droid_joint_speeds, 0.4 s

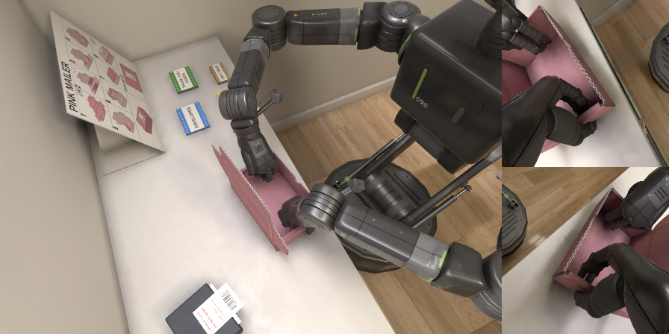R joints 92 44 -80 92 103 -76 -47, 510 -167 35, 1 -19 -98, -3 98 -19, 17, tips 16 31 123, 23 63 124, 6 63 124, -10 43 56, -22 42 51. L joints 102 22 -96 86 100 -69 -28, 506 33 18, 1 33 -94, 0 94 33, 5, tips 16 -35 124, 23 -55 123, 7 -55 123, -10 -43 56, -22 -42 51. Torso joints 183. Base. Camera 731 202 781, -23 -45 -86, -85 52 -5

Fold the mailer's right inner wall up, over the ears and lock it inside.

[0.00, 0.00, 0.00, 0.01, 0.00, 0.00, 0.00, 0.81, -0.003, -0.029, 0.009, 0.000, -0.008, 0.003, 0.000, -0.010, 0.003, 0.001, -0.006, 0.024, 0.001, -0.007, 0.020, 0.00, 0.00, 0.00, 0.00, 0.00, 0.00, 0.00, 1.00, 0.000, 0.000, 0.000, 0.000, 0.000, 0.000, 0.000, 0.000, 0.000, 0.000, 0.000, 0.000, 0.000, 0.000, 0.000, 0.000, 0.000, 0.000, 0.000]
